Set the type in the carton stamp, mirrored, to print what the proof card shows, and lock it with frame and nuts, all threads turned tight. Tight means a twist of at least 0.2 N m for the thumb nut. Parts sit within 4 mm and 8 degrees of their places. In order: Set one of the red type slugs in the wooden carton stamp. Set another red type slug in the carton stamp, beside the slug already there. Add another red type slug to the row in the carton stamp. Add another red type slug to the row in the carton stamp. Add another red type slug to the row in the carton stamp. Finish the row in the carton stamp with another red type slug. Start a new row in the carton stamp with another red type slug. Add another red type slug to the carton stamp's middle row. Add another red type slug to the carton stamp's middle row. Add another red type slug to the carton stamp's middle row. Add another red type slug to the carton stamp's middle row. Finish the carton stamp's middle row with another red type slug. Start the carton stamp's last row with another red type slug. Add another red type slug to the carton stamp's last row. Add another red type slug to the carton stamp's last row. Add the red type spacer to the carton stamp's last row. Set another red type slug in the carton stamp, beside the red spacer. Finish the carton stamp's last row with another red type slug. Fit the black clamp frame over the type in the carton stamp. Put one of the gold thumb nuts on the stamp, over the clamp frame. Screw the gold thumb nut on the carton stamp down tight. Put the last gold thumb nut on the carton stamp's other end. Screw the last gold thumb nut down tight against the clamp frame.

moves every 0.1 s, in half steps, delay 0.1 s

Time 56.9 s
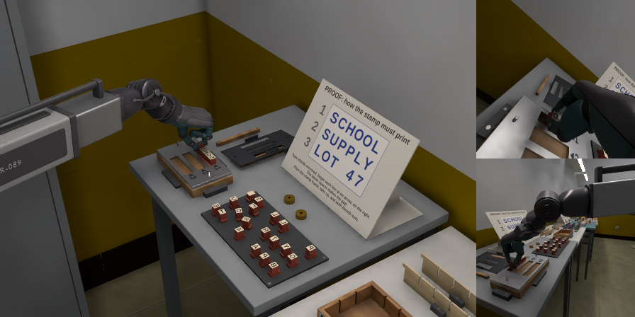C534 R470728598514599509587483547000t515536621i516562622m507533570r492529564l483531557e425681557

R497504495503500496500
R502502498495500509500
R508506501489500521500
R512508504486500524500
R512506504486500524500
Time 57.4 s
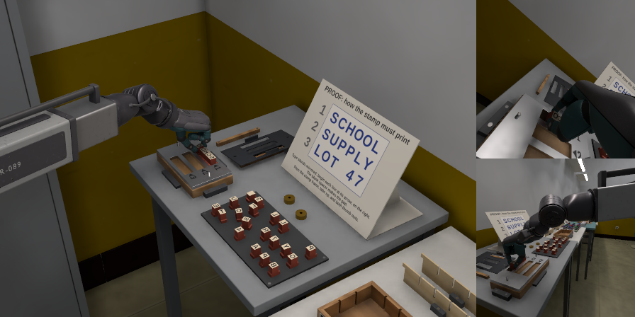C534 R469730598511599507587487547000t515537621i516562622m507533570r492529564l483531557e426680558

R508502503490500515500
R504500501
hold
hold
Rt501507498i501493499r500500499
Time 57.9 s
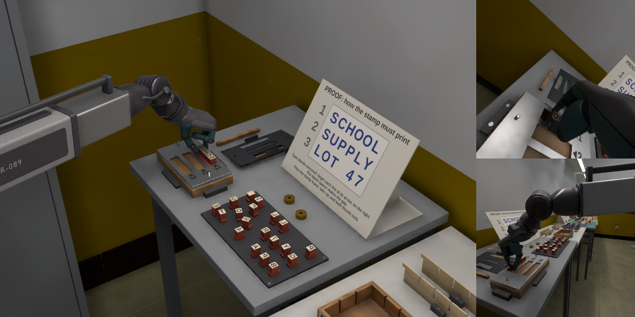C534 R470731598500600500588500548000t515537621i516562622m507533570r492529564l483531557e432678562

R502498498t499500500i500501500r500500499l500500499
Rt500499500r499500500l499500500
Rr499500500l500500501
Rt500499500i500501500r500500501l501500501
R500500498r501500500l501500500
R498500498t501496500i500505500
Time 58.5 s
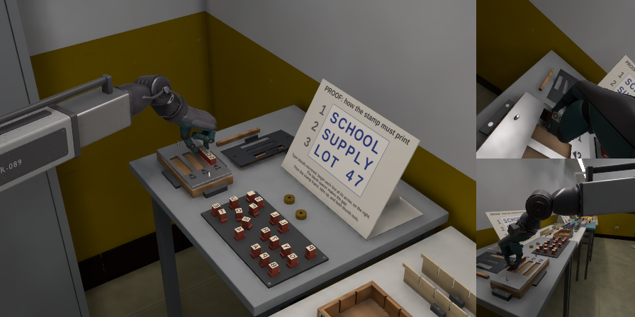C534 R470731598500600500588500548000t515534622i516564622m507533570r492529565l482531557e432678562

R497500495i500504500r500500499
Rt500497500
R498500498t500495500i500503500m500500506r499500503l500500506
Rt499495500m500501505r499502509l500500505
R500500498i499502500m500502511l500501509
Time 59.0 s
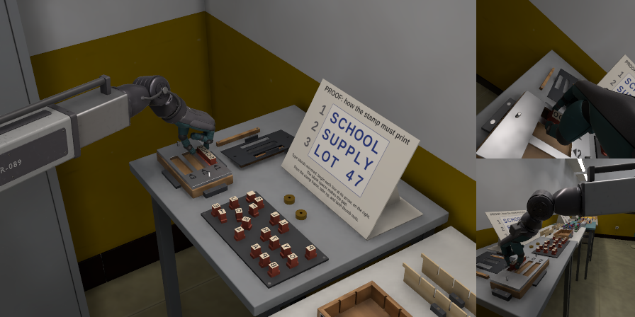C534 R469731598500600500588500548007t515529622i516569623m507533573r492529567l483531559e431678561

Rt500497500i499500500m500501505r500501505l500501504
Rm500501503r500501503l500501504
R502498498m500501505r500501503
R502490498r500501504l500501506
R502484498m500501505
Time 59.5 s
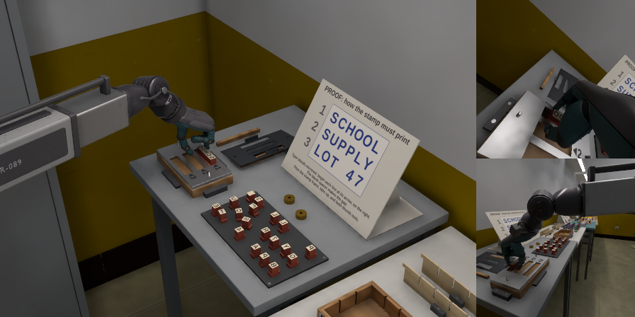C534 R469730598500600500588500548012t515525622i515570623m507534582r491531576l482532566e431677561

R502476498m499501503
R503472496500496502500m499501502
R510478485500486500500m500501502
R520488471500472500500t500501500i500499500m500501501
R534496446500452500500t500502500r500500499
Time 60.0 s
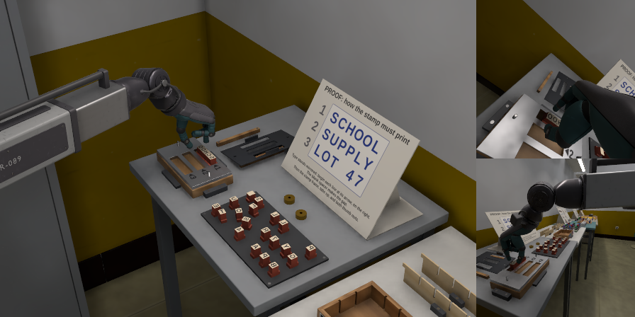C534 R470725596500600500586500551013t515525622i515570623m506536586r492531579l482532570e432673559

R547498426500434500500t500507498i501493499m500500498r500499497l500500499
R555500415502424500500t500502500i500498500m500501500r500500499l500500501
R555500415502420502500t500503499i500496499m500500499r500500499l500500501
R555500417502420500500t500498501i500503500m500500501r500500501
R555498417500422500500t500500501i501500500r499500500
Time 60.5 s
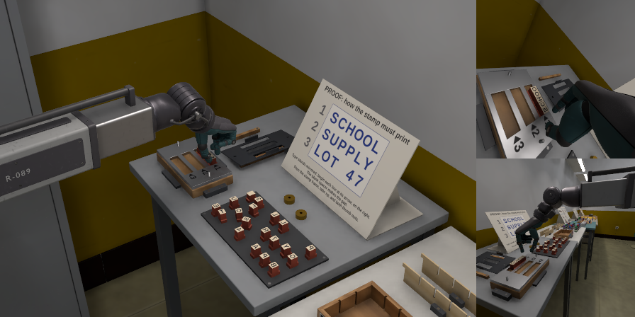C534 R481725579500600500544500590007t515529621i515566623m506537586r492531578l482532570e452672537

R555500415500422500500t501505499i501495499m500499499r500499498l501500499
R557500415500422502500t501511497i501488498m500498496r500499496l501499496
R555500415500422502500t500498501i499505501m500500501r500500499l500500501
R555502417500424502500t499496501i499509501m500501502r500501501l500501502
R547510428498434502500t499492502i499508501
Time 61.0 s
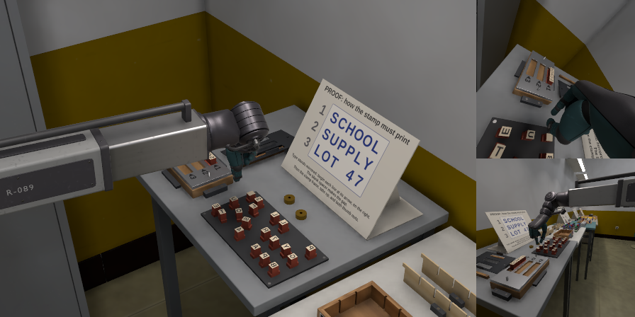C534 R494724557501600501476500597000t516535620i516560622m506535584r491531576l482531568e481672521

R539520443498446502500
R524526461498464502500
R515528478498480502500
R507518491
R503506496
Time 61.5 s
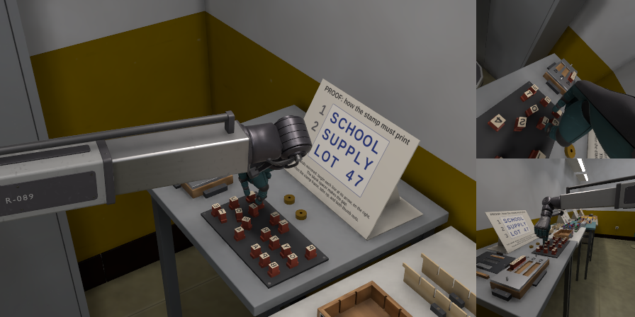C534 R502729544500600501438499579010t515527622i515568623m506536587r491532578l482532570e499677516

R500500498498498500500
hold
R502500500500500500500
R500502500
R498516498
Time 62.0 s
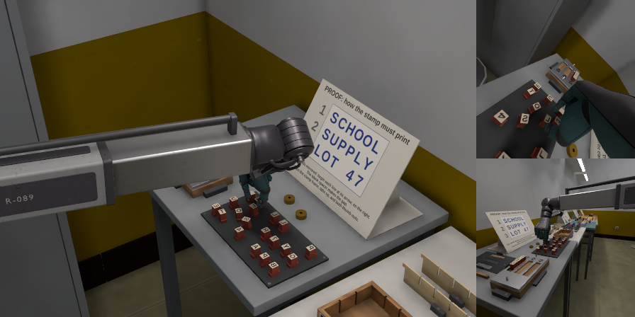C534 R503730544500600500437500578010t515527622i515568623m506536587r491532578l482532570e500677516

R499528496
R501528496
R500518498
R500508498
Rt500503500i500501500
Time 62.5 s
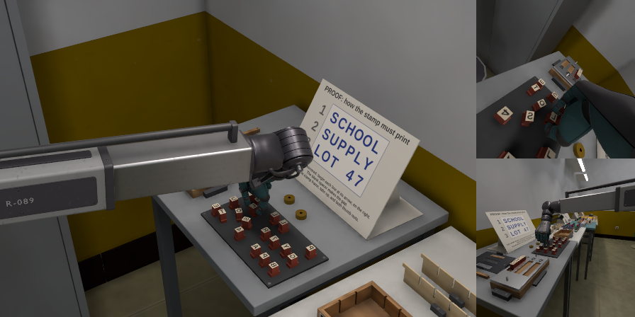C534 R502735543500600500437500578010t515527622i515568623m506536587r491532578l482532570e499682516

R502502500t500506500i500498500
R502502500i500495500
Rt500505500i501492499
Rt500502499i500501500
Rt501507498i501497500m500499498r500499498l501500499
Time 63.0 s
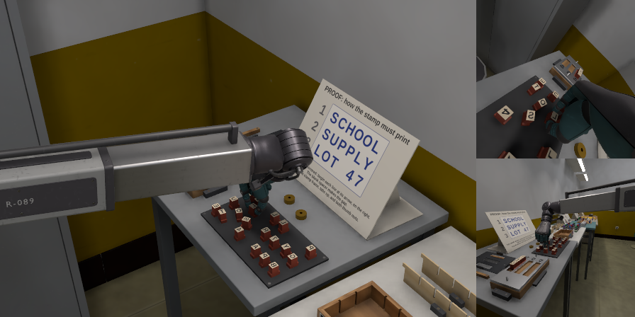C534 R502736543500600500437500578002t515533622i516563622m506537587r491532578l482532570e499682516

Rt501512496i501491498m500498496r500499496l501499496
Rt502514495i502486497m500498496l502499496
Rt501512495m500498496r500499496l502499496
Rt501513495i502487497m500498496r500499496l502500496
Rt501514495i502486496m500499496r500499496l501499496
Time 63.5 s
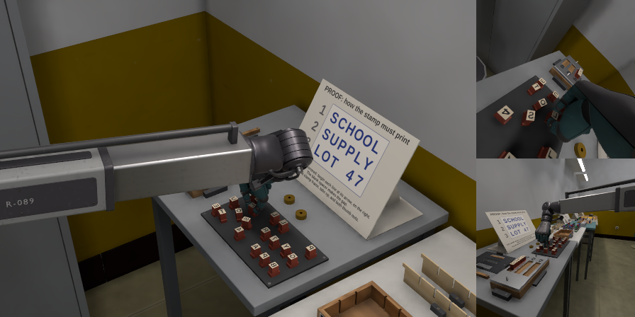C534 R502736543500600500437500578000t515537621i516563622m506534583r492531575l483531566e499682516

Rm500499496r500499496l501499496
R500498498t502514495m500499496r500499496l500499496
R500488498m500499496r500499496
R500474500m501499496r500499496l500500498
R500460500m501499496r500499496l500501498
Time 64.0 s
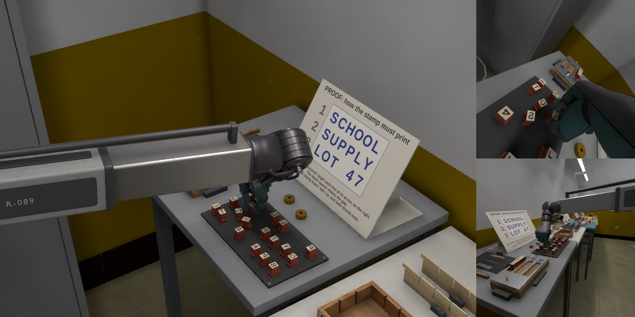C534 R502735543500600500437500578000t515537621i516563622m506533576r492529569l483530559e499682516

R499456504500504500500
R492468513500512500500m500500497r500500496
R483482530500524502500
R468494554500544502500
R456496576500564500500m500500498r500501498
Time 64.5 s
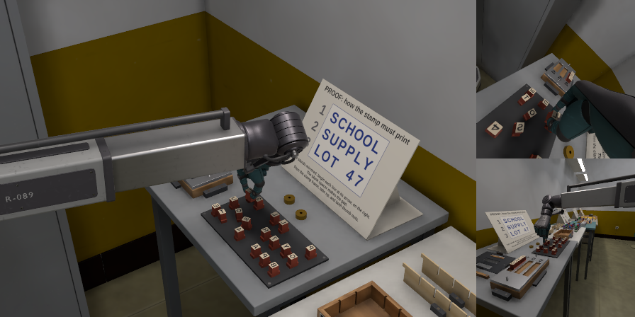C534 R500727546500600500445500583000t515537621i516563622m507532572r492528565l483531557e496674517

R447492587500574500500
R446486589502576500500
R446478589502576498500
R446474589502576498500
R446482589500576498500
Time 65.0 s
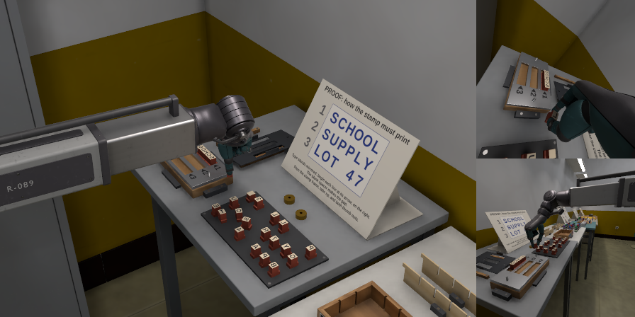C534 R488724568499600499504501600000t515537621i516563622m507532570r492529564l483531557e469672528

R448494589500576500500
R448500591500576500500
R448500589500574498500
R454498578501564496500
R464498564503554496500
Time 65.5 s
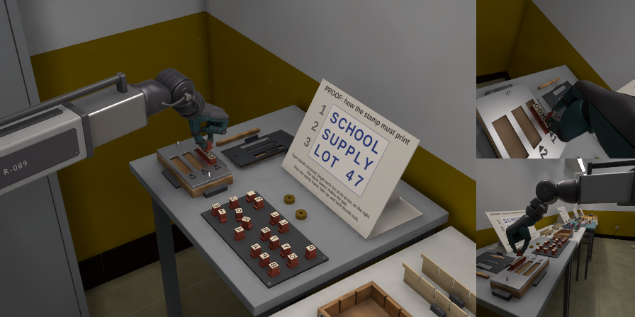C534 R474722592499600499566501575000t515537621i516563622m507532570r492529564l483531557e441669551

R477502543502538498500
R486510524500522500500
R495522509
R500532502
R502524498
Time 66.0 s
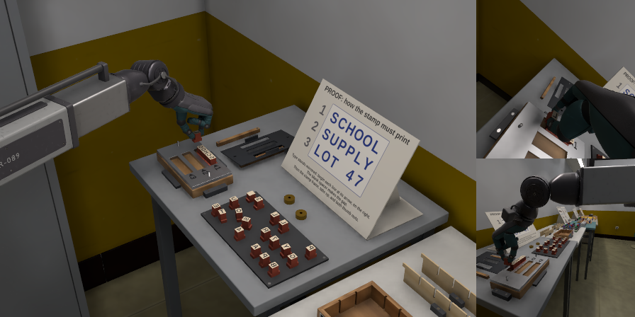C534 R468724602500600500585500552000t515537621i516563622m507532570r492529564l483531557e431673564

hold
hold
hold
R502500500
R502502498500502498500
R501506492508504489500
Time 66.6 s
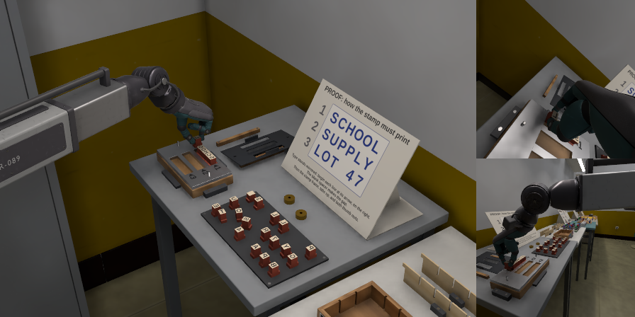C534 R468727602500600500585500552000t515537621i516563622m507532570r492529564l483531557e431674564

R500510486515506480500
R498512486518506476500
R497512492513502478500
R495508495508500487500
R497504495
